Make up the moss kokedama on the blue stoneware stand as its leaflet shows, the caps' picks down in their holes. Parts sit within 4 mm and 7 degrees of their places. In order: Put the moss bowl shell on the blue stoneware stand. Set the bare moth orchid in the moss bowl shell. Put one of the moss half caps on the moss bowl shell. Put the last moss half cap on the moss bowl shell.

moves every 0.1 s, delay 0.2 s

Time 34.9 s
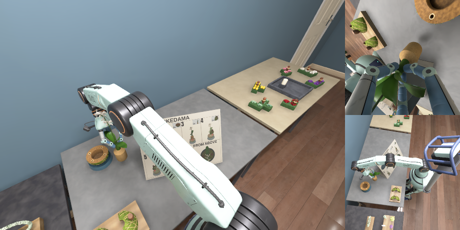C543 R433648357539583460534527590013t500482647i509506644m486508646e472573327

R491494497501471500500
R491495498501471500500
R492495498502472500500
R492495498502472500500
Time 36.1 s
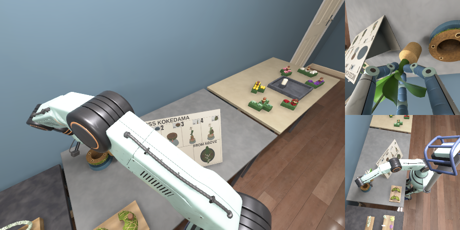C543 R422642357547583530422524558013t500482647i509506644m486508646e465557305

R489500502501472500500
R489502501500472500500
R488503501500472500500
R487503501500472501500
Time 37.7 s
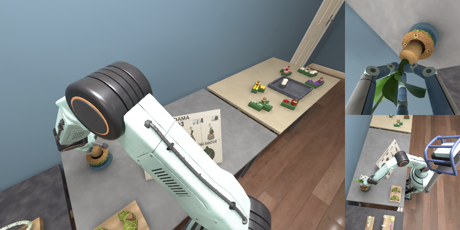C543 R401648358474582552435525428013t500482647i509505643m486508646e477539299

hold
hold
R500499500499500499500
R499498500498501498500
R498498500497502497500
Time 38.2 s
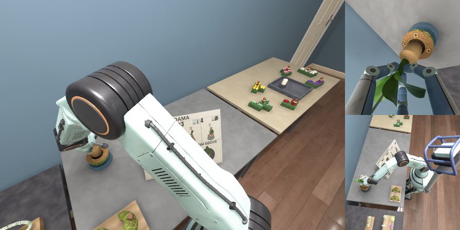C543 R401648358474582552435525428013t500482647i509505643m486508646e477539299

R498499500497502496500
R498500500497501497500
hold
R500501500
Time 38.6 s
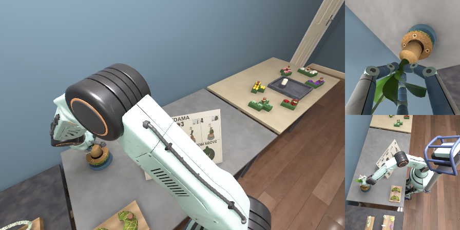C543 R401648358479585549434525429013t500482647i509505643m486508646e476540299

R500502500
R500503500
R500503500
R500504500
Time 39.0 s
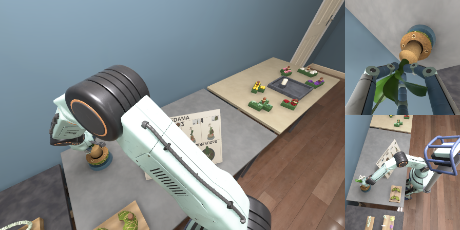C543 R400649358480585548434525429013t500482647i509505643m486508646e475541300

R500504499
R500505499
R500505500
R501504500
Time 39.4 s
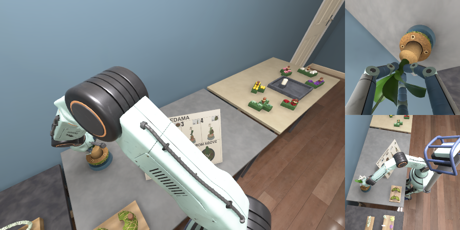C543 R400651358480585548434524429013t500482647i509505643m486508646e475542300

R501504500
R500504500
R500504500
R500504500
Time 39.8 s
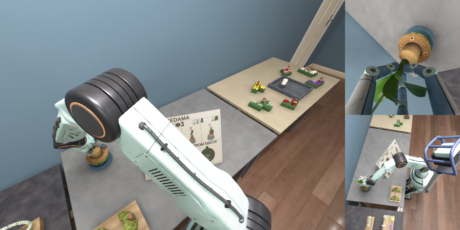C543 R401653358480585548434524429013t500482647i509505643m486508646e474543301

R500504500
R500504500
R500504500
R500505500
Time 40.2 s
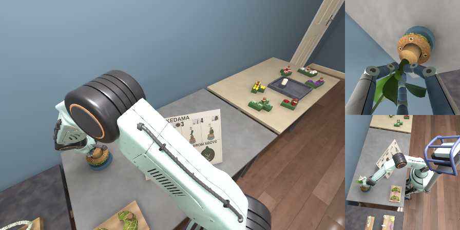C543 R400655358480585548434525429013t500482647i509505643m486508646e473544301

R500505500
R500504500
R500503500
R500502500
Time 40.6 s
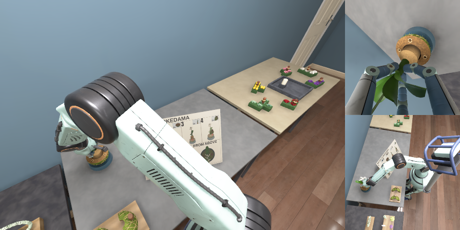C543 R400657358480585548434525429013t500482647i509505643m486508646e472545301

R500502499
R500503499
R500500500
Ri499500501m504495498
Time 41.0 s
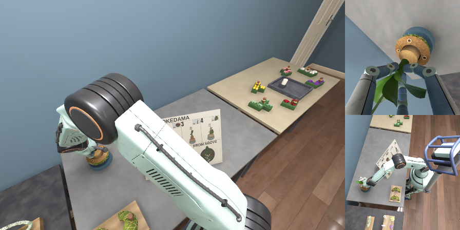C543 R400658358480585548434524429013t500482647i509505643m486508646e472546302

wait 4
Rt500505498
Rt500502499m502498499
Rt500499500i501500500m499500500
Rt500497500i502501500m498501500
Rt500496500i504503500m496502500
Rt500487500i514508502m488507500
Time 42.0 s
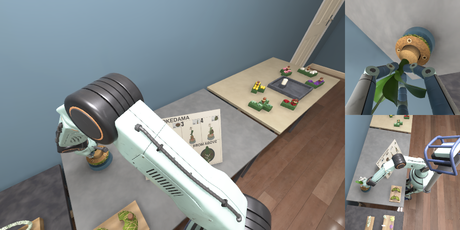C543 R400658358480585548434525429014t500481647i509505644m486509647e472546302

Rt500490500i515509502
Ri512507502m492504500
hold
Ri503502501
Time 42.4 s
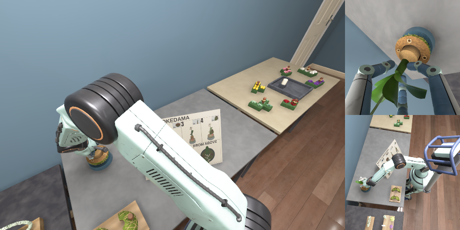C543 R400658358480585548434525429037t500470647i520512645m476514647e472546302

hold
R501500500501500500500
R502501499503500501500i501500500
R503502498504500503500
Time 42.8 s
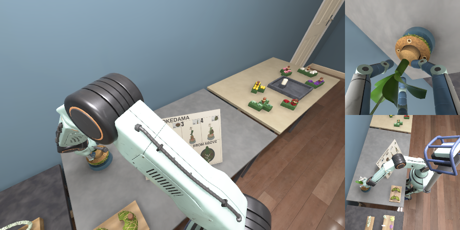C543 R400658358480585548434525429045t500469647i526515647m473515647e472546302

R503503497505499504500
R504503494506498504500
R504503490506498504500
R507501485504499503500
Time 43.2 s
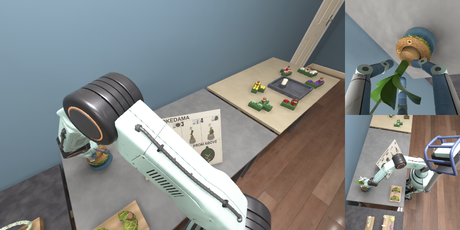C543 R401659357476582552434526430045t500469647i527515647m473515647e472545301

R510498479
R511495475501500501500
R513495474
R513495475
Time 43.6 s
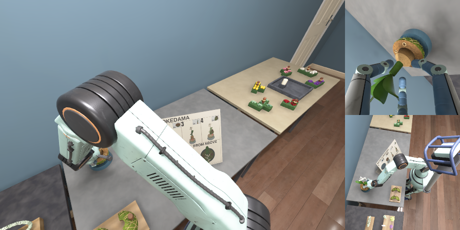C543 R404659351472577557434527430045t500469647i527515647m473515647e473542297

R512496477
R509497483
R505499491
R502500496
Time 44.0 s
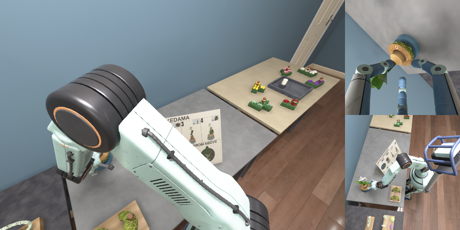C543 R409657341471577557434527430045t500469647i527515647m473515647e476537291

hold
hold
R500500500
hold
hold
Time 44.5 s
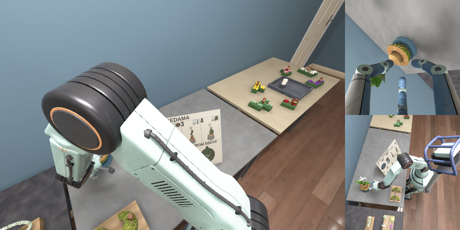C543 R411656337471577557434527430045t500469647i527515647m473515647e477536290

R505500497498500498500t500501500i498499500m502499500
R510501493495501497500t500505499i494497498m506497498
R516501487491502495500t500503500i498499500m502499500
R521501484489503494500t500503499i496498499m504498499
R523501481487503494500t500499500i501501501m499500501
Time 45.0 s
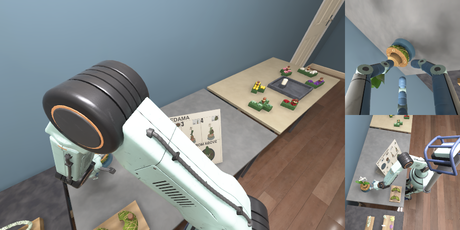C543 R414656335474580554434526430041t500471647i525514646m475514646e478534290

R523501481486503495500
R523501481485503495500
R522501481485503496500
R522501481486503497500
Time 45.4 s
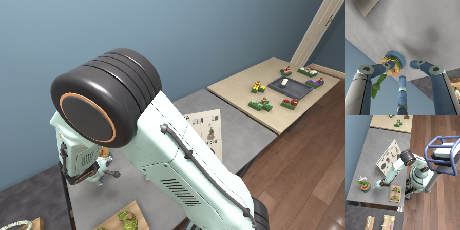C543 R422657329482589542433520428038t500473646i523513646m477513646e483530289

R523501481486503498500
R523500480485503499500
R523500481485502499500
R524501480485502499500
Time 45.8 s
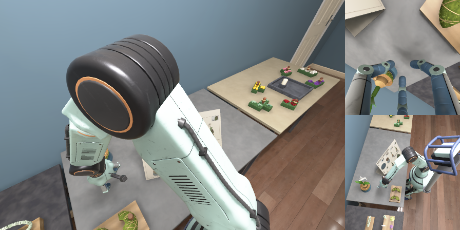C543 R432657320488596524431509428039t500472646i524514647m476514647e489526290

R524501480486502500500
R523500480486502502500
R523500480486503503500
R522500480486503503500
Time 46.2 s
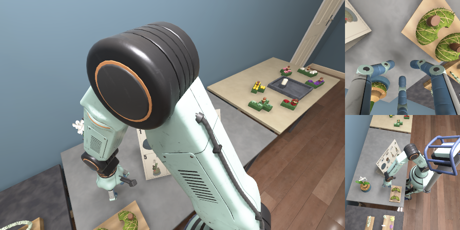C543 R444658310489599501428493431039t500472646i524514647m476514647e495523291

R522501480486503504500
R522501480486503505500
R522500480487503506500
R519500482489503506500
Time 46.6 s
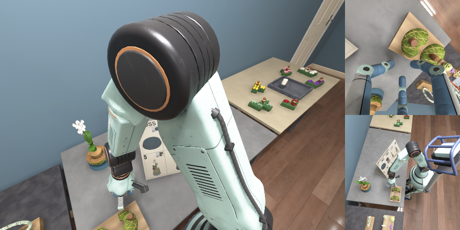C543 R454658301484597481426476438039t500472646i524514647m476514647e501521293

R516500485491502506500
R510500490495502504500
R506500494497501503500
hold
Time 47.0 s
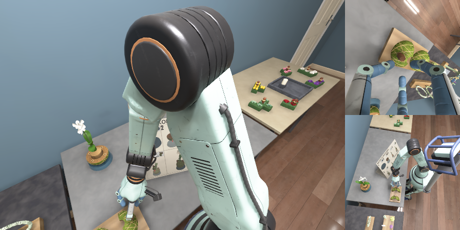C543 R462658293475591466426460446039t500472646i524514647m476514647e504520295

hold
R500501500
hold
hold
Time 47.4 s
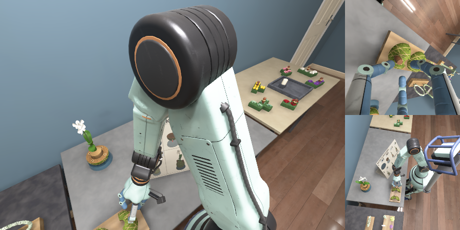C543 R464658291472589464427456448039t500472646i524514647m476514647e505520296

hold
R498505499
R497510498i500499500m501500500
R495517497t500503499i495497498m505497498
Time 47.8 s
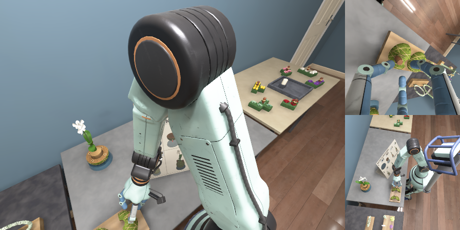C543 R464658291472589464427456448039t500472646i524514647m476514647e505520296

R495522496t500502500i498499500m501499500
R496521496t500502500i496498499m504498499
R498516497t500500501i501501501m499501501
R499510498
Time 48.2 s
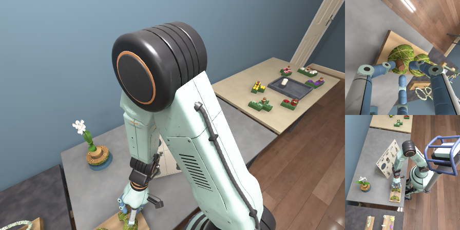C543 R462666289473589464427456448034t500474646i522512646m478512646e497525300

R500505499
R500502499
hold
hold
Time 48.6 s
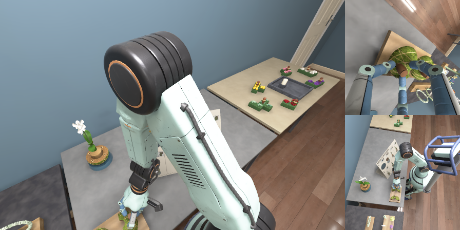C543 R462670289472589464427456448035t500474647i522513647m478513647e493529303

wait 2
Rt500505500i496497500m505497500
hold
Rt500505500i495497500m505497500
Rt500505500i495497500m505497500
Rt500505500i495497500m505497500
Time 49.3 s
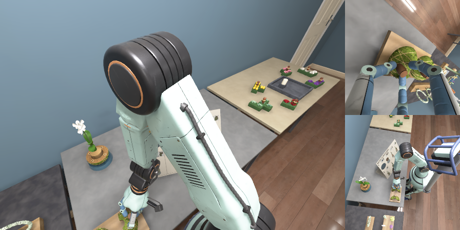C543 R461670289472589464427456448029t500477647i520511647m481511647e493529303

Rt500501500i495497500m505497500
Ri495497499m501500499
Rt500503499i498499499m504498498
R500501500t500506498i497499498m505497497
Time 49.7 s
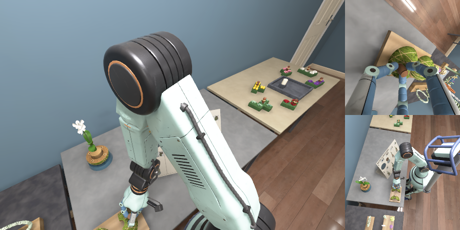C543 R461670289472589464427456448020t500481647i515508647m485509648e493529303

Rt500505498
R500498500
R500495500
R499491501
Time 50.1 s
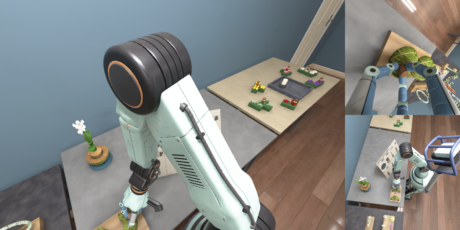C543 R461670289472589464427456448019t500481647i514508647m485509647e492529303

R498487502500501500500
R495484508500502500500
R490485518500503500500
R484487529500504500500
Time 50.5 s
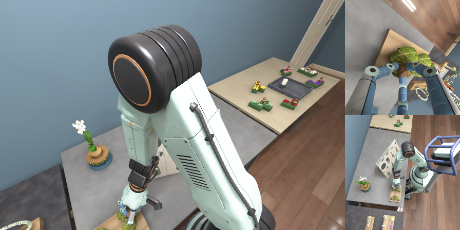C543 R461667289472589465426456448018t500482647i514508647m485509647e496526300

R480489540500506500500
R477491546500506500500
R475492550500506500500
R476492550500506500500
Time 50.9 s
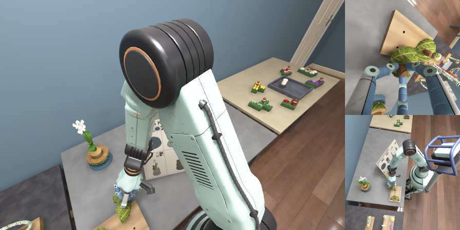C543 R453660304469589467423456454018t500482647i514508647m485509647e500524301

R476492550500505501500
R476492550500505501500
R476492551500506500500
R476493550501506500500
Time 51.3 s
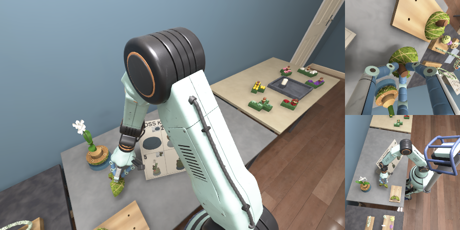C543 R442657326467589469419456461018t500482647i514508647m485509647e498529308

R476493550501506500500
R476494550
R476495551500502500500
R478497551500500500500
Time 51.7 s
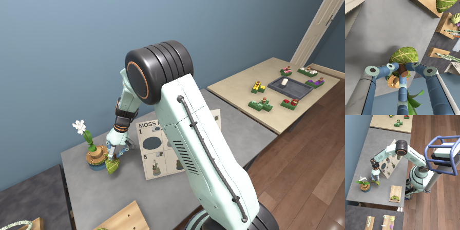C543 R433654345465589472416457467018t500482647i514508647m485509647e495536317

R480499552500496500500
R486501550500492501500
R494502549501490501500m504496498
R502502544501489501500
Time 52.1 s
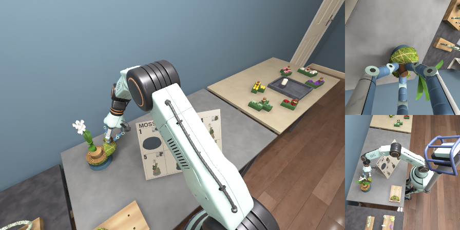C543 R422652370467590470417458464018t500482647i514508647m485509647e490550328

R507502536501489502500
R508502526501491502500
R506501515501494501500
R503500507
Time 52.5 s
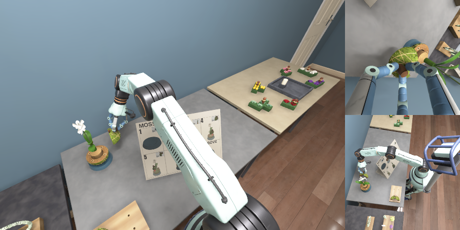C543 R423653387472589465424457451018t500482647i514508647m485509647e488570339

R501500502500499500500
hold
hold
hold
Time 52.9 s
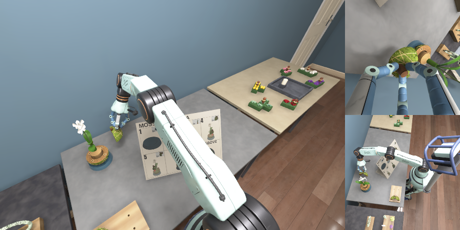C543 R425654390473589464426457448018t500482647i514508646m485509647e488576342

hold
R497500496
R494500490
R491501483i497497499m504497499
R488501478501499500500
R486501474
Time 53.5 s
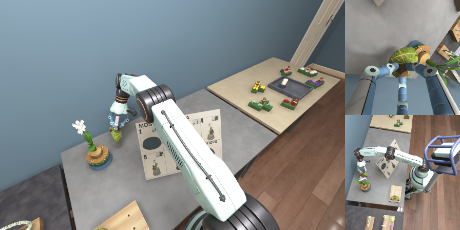C543 R423654388473589464426457448018t500482647i514508646m485509647e487574341

R484501471500499501500
R485502472500499500500
R485502475
R486501481500499500500
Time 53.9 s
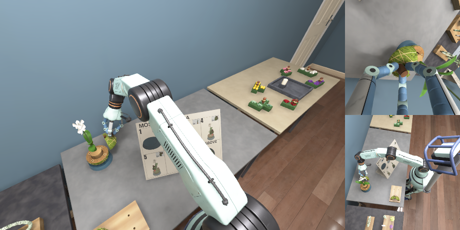C543 R418655377473589465427457447018t500482647i514507647m485508648e485567335

R487502486
R489501490
R492501493
R495500496
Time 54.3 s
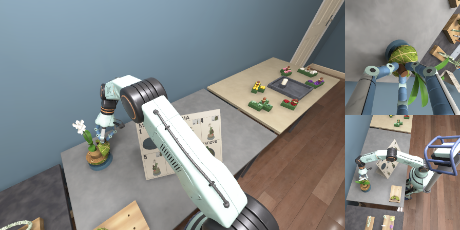C543 R411656368473590465428457446018t500482647i514507647m485508648e481564331

R497500498
hold
hold
hold
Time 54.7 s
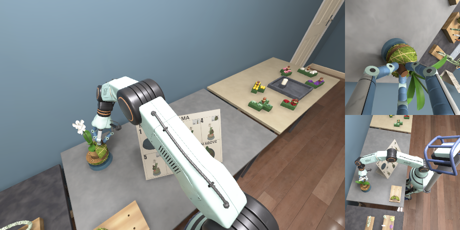C543 R409656366473590464428457446018t500481647i514507647m485508648e480564330

hold
Rt500503499i496498498
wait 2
R500501500
R500502500498500501500
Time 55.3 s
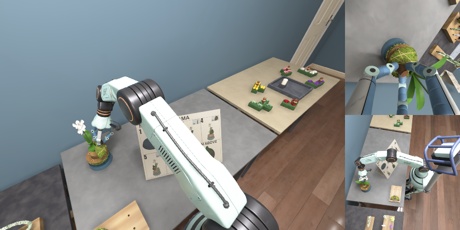C543 R409656366473590464428457446018t500481647i514508647m485508648e480564330

R500503501497500501500
hold
R500502500
R500502499
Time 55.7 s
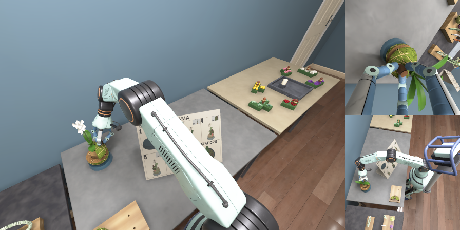C543 R409657366473588462428455447018t500481647i514508647m485508647e480566331

R500503500
R500503500
R500504500
R500504500
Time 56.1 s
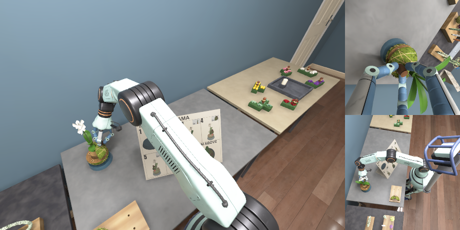C543 R409658366473588462428455447018t500481647i514508647m485508647e480566331

R500504500
R500505500
R500505500
R500504500
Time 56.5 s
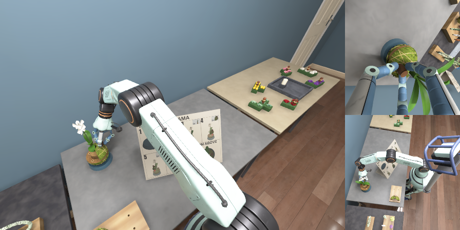C543 R409660366473588462428455447018t500481647i514508647m485508648e479567332

R500503500
R500503500
R500503500
hold
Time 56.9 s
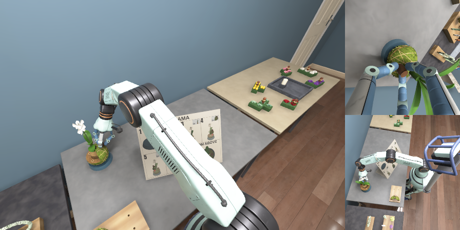C543 R409661366473588462428455447018t500481647i514507647m485508647e479568332

R500502499
R500502499
hold
hold
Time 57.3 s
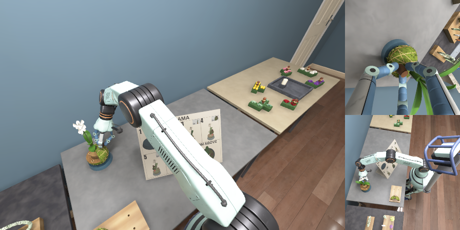C543 R409662366473588462428455447018t500482647i514508647m486509647e479569332

Rt500502500i498499499m502498499
Rt500501500i500499500m501500500
Rt500498500i502501500m498501500
Rt500495500i504502500m496502500
Rt500489500i510506500m489506500
Rm487506500
Rt500495500m488506500
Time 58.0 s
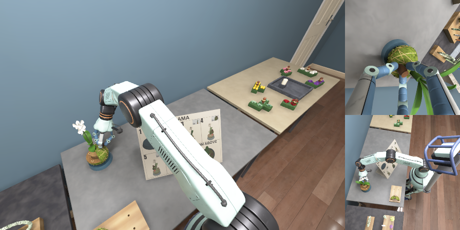C543 R409662366473588462428455447020t500480647i515509647m485510647e479569332

Rm496502499
Rm501499500
hold
R501498501t500501499m502499500
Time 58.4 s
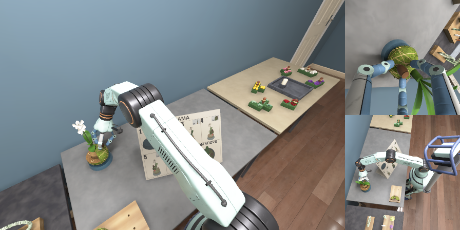C543 R409662366473588462428455447043t500471647i525514647m473516647e479569332

R502494503
R505489505
R508483507
R509481507
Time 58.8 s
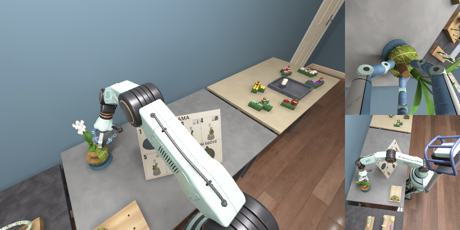C543 R409661366473588462428455447041t500472646i525514647m475515647e480568332

R507482507
R505487505
R503493503
R501497501
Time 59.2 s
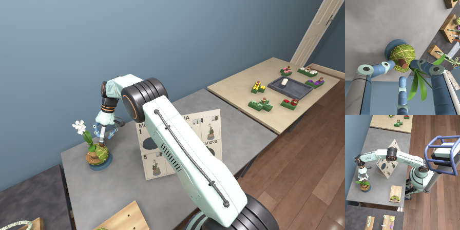C543 R413652370473588462428455447041t500472646i525514647m475515647e482564332

hold
R500499500
hold
hold
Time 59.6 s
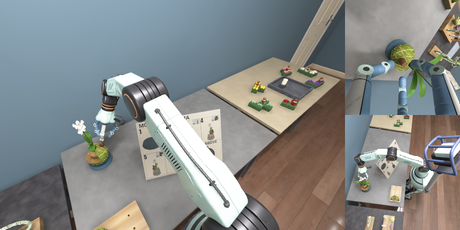C543 R413651370473588462428455447041t500472646i525514647m475515647e483564332

hold
R505498493499501500500i499500499m501499500
R511496485499502500500
R519494473499503500500
R526495462498503499500
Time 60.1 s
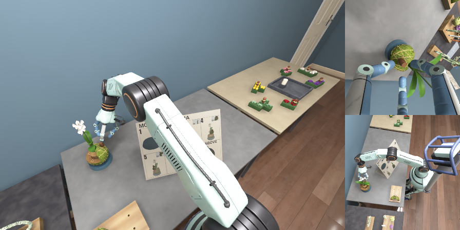C543 R414651369472588462428455448041t500472646i525514647m475514647e484562332

R529498452498502498500
R528502446498500497500
R523505442499499497500
R519507438499498497500
